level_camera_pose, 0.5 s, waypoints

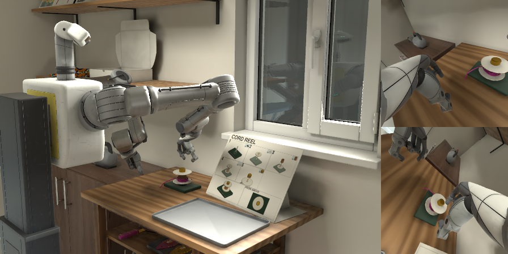R -12 521 1924, 18 98 9, -59 3 80, 31, tips 14 18 123, 16 84 124, 7 47 80, -11 44 71. L -224 572 1908, 39 92 12, 28 1 -96, 31, tips 14 -18 123, 16 -84 125, 7 -47 80, -11 -43 71. Base. Camera 673, 0 19 98, 100 1 0
R497630731518598509441503580031t500500500i500500500m500500500r500500500 L444643727539592512528501404031t500500500i500500500m500500500r500500500 B500500500

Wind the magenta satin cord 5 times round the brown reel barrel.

done
